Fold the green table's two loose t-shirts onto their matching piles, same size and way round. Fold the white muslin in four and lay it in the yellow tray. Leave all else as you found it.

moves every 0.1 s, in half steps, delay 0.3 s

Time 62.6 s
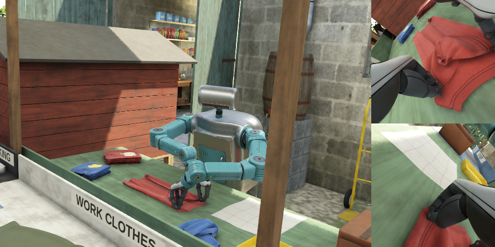C512 R527679666500600500569500428000t513543622i516554625m505553624e468628740 L499678641499600500573500431000t514458626i521451625m504453625e583630642

Lm502507497
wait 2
L500496500t505474489i496517492m502505497
L500490500t504484494i497510496m502502499
L500486500t502502499i499499499m501495500
R500502500m500493497 L500486500t502502500m500497501
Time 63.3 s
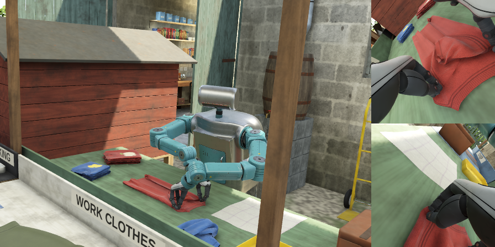C512 R527679666500600500569500428000t513543622i517554625m505553624e468628740 L500679641500600500573500431000t513454624i522452625m503454624e583630642

L502492499t502506500i500495501m500493501
L502498499501500502500t501501499i500496500m500496501
L502498499503500503500t502505499i500496499m500492500
L502498499503500503500t502500499i500497500m500499500
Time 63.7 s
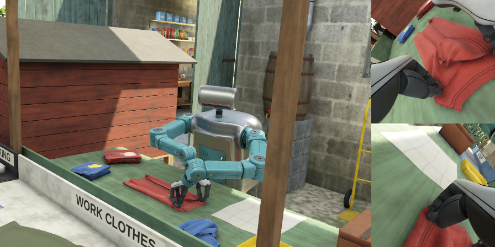C512 R527679666500600500569500428000t513543622i517554625m504553624e468628740 L500676641500600500573500431000t514457625i521451625m504452624e583629641

L503500497503500503500t502505500i500491500m500494500
L503500497503500503500t501502500i500494500m500498500
L502500499503500503500t500507500i500491500m500493500
L502500500t500502500i500497500m500498500
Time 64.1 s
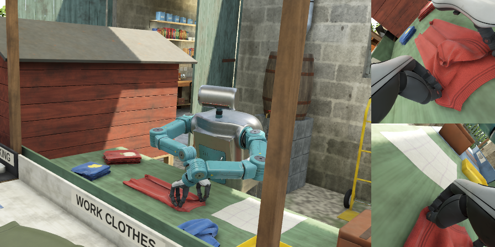C512 R527679666500600500569500428000t513542622i517554625m504553624e468628740 L500676641498600502573502431000t514462624i521449625m504445625e584629641

L502500499501500502500t500507500i500493500m500493500
L502500499503500505500t500503500i500497500m500497500
Lt500508500i500492500m500493500
L500502498501500502500t500511500i500489500m500489500
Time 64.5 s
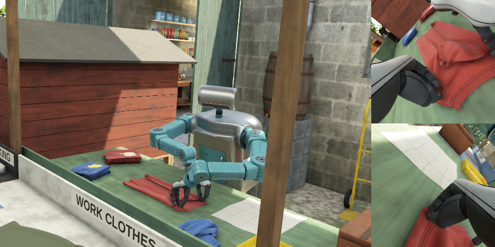C512 R527679666500600500569500428000t513542622i517554625m504553624e468628740 L501676641496600504573505431012t515466624i521440625m504440625e585630641

L500504500t500512500i500488500m500488500
L500508500502500500500
L500514500
L500516500
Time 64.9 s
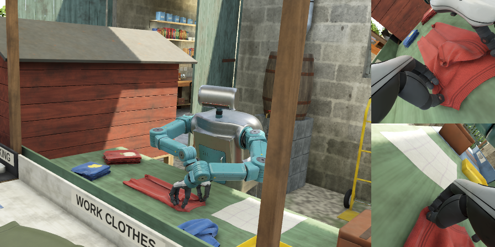C512 R527679666500600500569500428000t513542622i517554625m504553624e468628740 L501676641494600505572508431027t515474624i521432625m504432625e586631641

L500514500e500498500
L500512500t500499500i500502500m500502500
Lt500495500m500501500
L500508500502500500500t501490499i500505500m500502500
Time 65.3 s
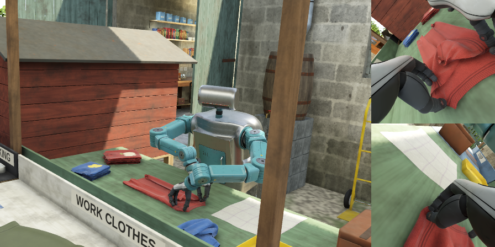C512 R527679666500600500569500428000t513542622i517554625m504553624e468628740 L501678641494600506572509432043t515482624i521424625m504424625e586632642

Lt501484497i500508498m500504499
L500508500501500502500t502478495i500513498m501507499
L500506500501500502500i500511498m501507499
L500506500503500503500i500509498m500506499
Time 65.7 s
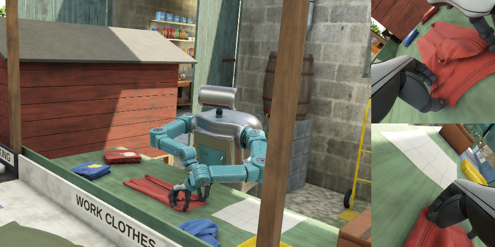C512 R527679666500600500569500428000t513542622i517554625m504553624e468628740 L501679641493600507572510432038t515479624i521426625m504425625e586631641

L498506501t500496500i500505499m500505500
L498504501502500500500t499500501i500502500
L498504501502500500500t499502502
L498504501502500500500m500503500
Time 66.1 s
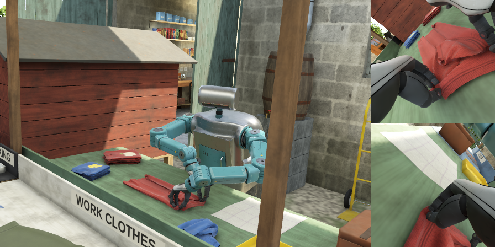C512 R527679666500600500569500428000t513542622i517554625m504553624e468628740 L500679641491599508572512432009t517459620i521438623m504432623e587632642

L497504503501500502500t500502501i500500501m500502501
L497506503501500502500t500500501i500501500m500502500
L497506503502500500500t500499500i500502500m500502500
L497506503504500501500t500497499i500503500m500503500
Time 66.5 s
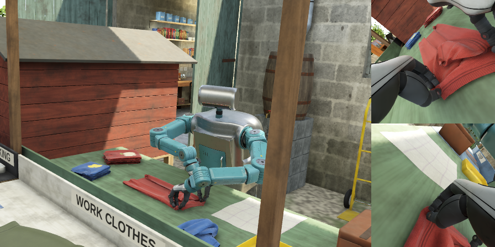C512 R527679666500600500569500428000t513542622i517554625m504553624e468628740 L500679642490599510572514432008t516460621i521439623m504435624e586633642

L495506503t500494498i500504499m500503500
L495506503501500502500t501492497i499506498m500504499
L497506505501500502500t501488496i499507498m500505499
Lt501486495i499509497m500505499
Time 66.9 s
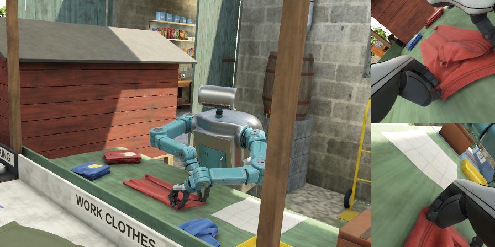C512 R527679666500600500569500428000t513542622i517554625m504553624e468628740 L499679642488599511572517432006t516460622i521441624m504437624e586633642

L497506503502500500500t502483493i500511496m500506498
L497506503504500501500t502483492i500512495m500506498
L497506503503500503500t502482492i500513495m500506498
hold
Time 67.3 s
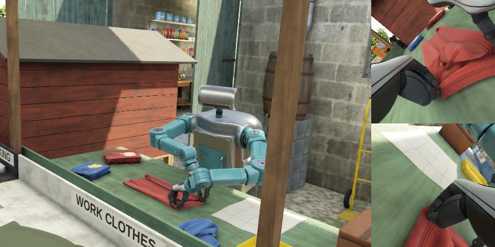C512 R527679666500600500569500428000t513542622i517554625m504553624e468628740 L498679643486598513571519433002t516458622i520442624m504440624e586634642

L498504501502500500500m501506498
L498506501502500500500t501482492
Li498514495
Lm500506498
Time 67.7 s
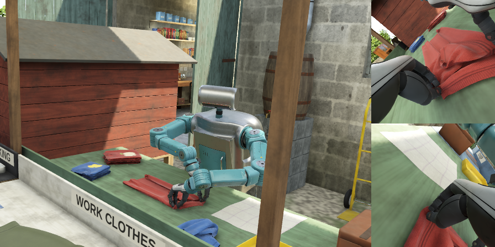C512 R527679666500600500569500428000t513542622i517554625m504553624e468628740 L498679644484598514571521433000t517458622i522442624m504442623e587635642

L500506500t501481492
Lm500506498
Lt502480491i500515494m500506498
L500506500m500507498
hold
Lt502480491
R498500500 L500504500m501507497
R495484503499500498500 L497492503t502479491
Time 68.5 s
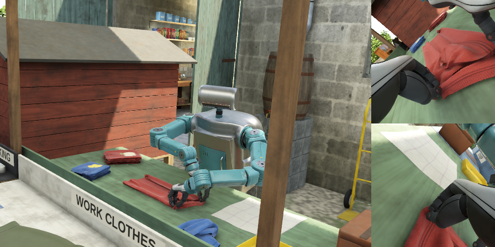C512 R527679666500600500569500428000t513542622i517554625m504553624e468628740 L497679644484597515571522433000t517458622i521443624m504443624e586635642

R492468506497500497500 L492476506499500498500i499516494
R489460510497500497500 L489466510497500497500
R489460512497498497500e478478513 L489464512497500497500m500507497
R486460513497498495500e475478517 L489466512t502478490i498516493m500507497
R484462515497500495500 L487466511499500498500
